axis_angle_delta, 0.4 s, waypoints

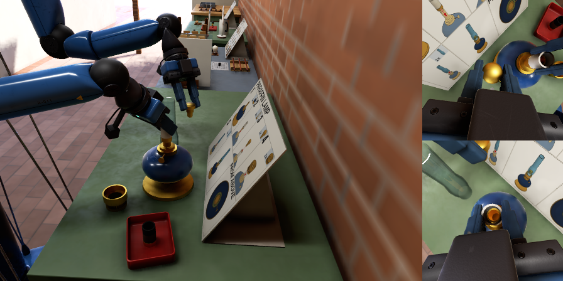R 496 51 989, 36 56 -75, 85 -53 0, 28. L 544 135 1020, 35 -46 -82, -80 -60 0, 30. Base. Camera 654 -619 1350, -5 86 -50, 100 9 4

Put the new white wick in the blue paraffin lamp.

right position: 0.0 -0.1 -1.0; gripper: 2.3
left position: 0.0 0.0 0.0; gripper: 2.5
base: 0.0 0.0 0.0
